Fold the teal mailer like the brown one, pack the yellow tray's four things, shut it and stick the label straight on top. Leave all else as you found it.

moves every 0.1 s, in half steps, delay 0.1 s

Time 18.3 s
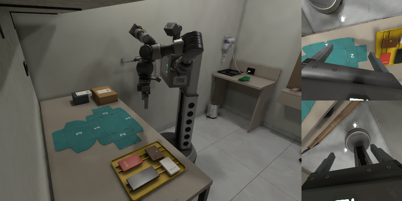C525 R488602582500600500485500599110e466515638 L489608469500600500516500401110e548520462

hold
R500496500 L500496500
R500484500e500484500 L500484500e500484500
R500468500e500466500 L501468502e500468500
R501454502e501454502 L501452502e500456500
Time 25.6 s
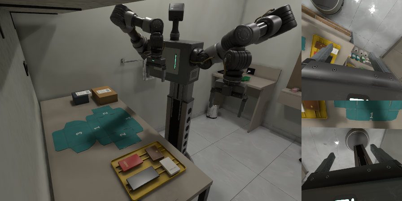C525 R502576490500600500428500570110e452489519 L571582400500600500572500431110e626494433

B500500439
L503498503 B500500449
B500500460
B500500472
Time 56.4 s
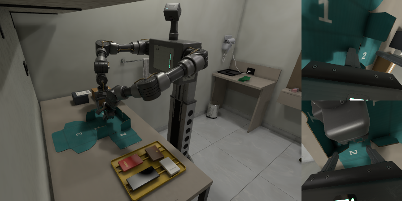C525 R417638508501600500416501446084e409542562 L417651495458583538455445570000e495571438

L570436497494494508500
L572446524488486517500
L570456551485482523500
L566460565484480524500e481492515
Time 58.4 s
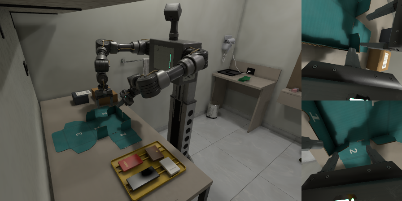C525 R417635508500600500416501446086e409540563 L439636511434574514453445569000e494568438

R449492464503496495500
R442500457505496493500
R441504460505498493500
R448512465503498495500
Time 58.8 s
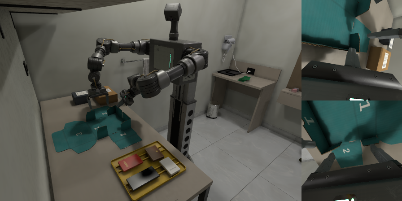C525 R406631501505600503417506444109e414539553 L439636511434574514453445569000e494568438

R457522470502498496500
R471538480502498499500
R483552488
R491566495
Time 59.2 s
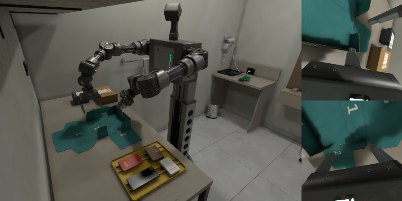C525 R399637496508600505418509443109e420546543 L439636511434574514453445569000e494568438

R494566499
R504544505
R513514510
R516486513
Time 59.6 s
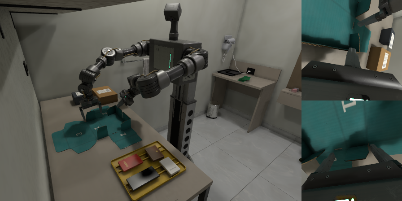C525 R399647496507600505418509443109e422553542 L439636511434574514453445568000e494568438

R519470513e477460529
R525462518e474460532
R532460523e477462538
R539462528
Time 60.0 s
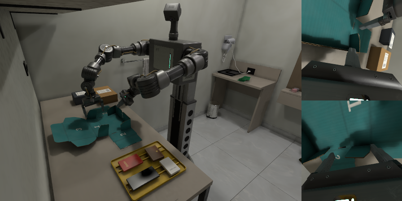C525 R402643498506600504418508443110e417547548 L439636511434574515453445568000e494568438

R544468531
R547478531
R548490533
R548500536
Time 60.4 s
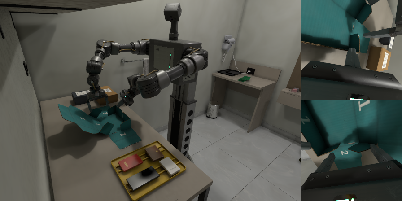C525 R411635504505600504418507443110e411541558 L439636511434574515453445569000e494568438

R548506536
R542514532
R536518525502500496491
R521516513498500501500
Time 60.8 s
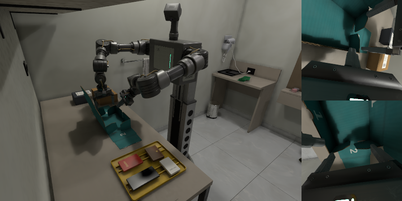C525 R419635510505600504418507443110e409541562 L439636511434574514453445569000e494568438

R507514502495500507482
R500516497497500505500
R499520498
R499520498
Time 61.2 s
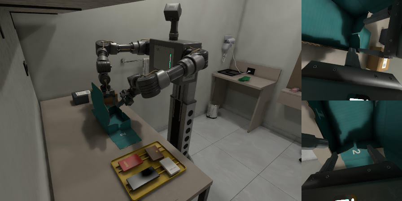C525 R421638511501600501418501443091e408543564 L439636511434574514453445569000e494568438

hold
hold
L496494498
L500480490499500496500
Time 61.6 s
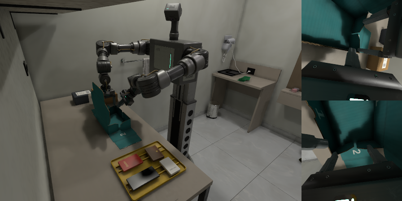C525 R421638511501600501418502443090e408543563 L439636511434574514453445569000e494568438

L514476447494504489500
L533480402489506480500
L546488377488506473500e551436427
L553496376487506469500e552434434
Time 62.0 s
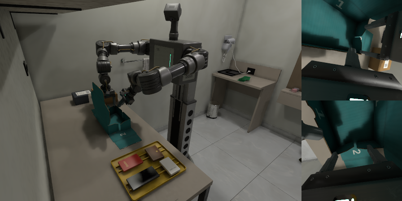C525 R421638511502600501418502443090e408543563 L443631502440579512451451572000e497560432

L553502376486506467500
L553504379486506467500
L553508379486504467500
L550512378485506469500
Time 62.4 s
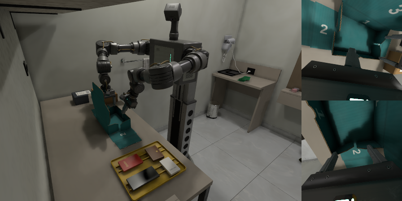C525 R421638511501600501418502443090e408543563 L454631476459591506445470578000e508549419

L547524381489510471500
L541536383493514472500e547490466
L535548385496516473500
L530556389497518474500
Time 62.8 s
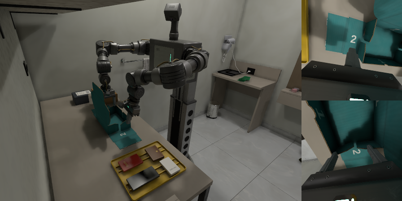C525 R421638511501600501418502443090e408543563 L466636449481598500447490584000e521546410

L528562389498518473500
L527560395498518476500
L516538435499512486500
L504516473
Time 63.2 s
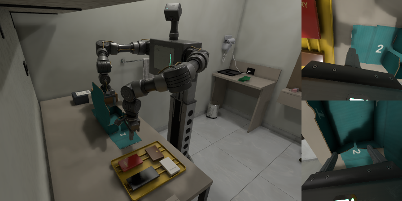C525 R421638511501600501418502443090e408543563 L472647429497600501456498590000e523549409

hold
hold
hold
hold
